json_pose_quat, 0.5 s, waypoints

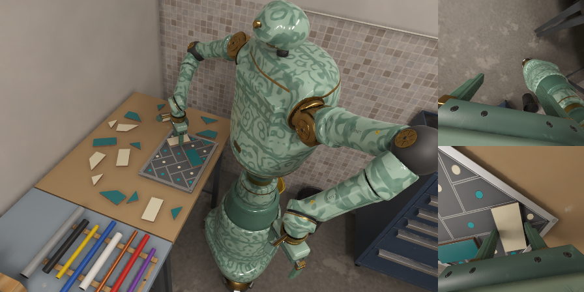R 294 -299 830, 0 0 -100, 4 -100 0, 55. L 212 441 997, 0 0 -100, -1 -100 0, 110. Base. Camera 599 713 1808, -33 -64 -69, -92 39 8
{"right": {"position": [0.294, -0.299, 0.830], "rotation": [0.001, 1.000, 0.019, 0.000], "gripper": 0.055}, "left": {"position": [0.212, 0.441, 0.997], "rotation": [0.001, 1.000, -0.003, 0.001], "gripper": 0.110}, "base": [0.000, 0.000, 0.000]}

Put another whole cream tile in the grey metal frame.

{"right": {"position": [0.287, -0.338, 0.861], "rotation": [0.002, 1.000, 0.024, 0.001], "gripper": 0.059}, "base": [0.000, 0.000, 0.001]}
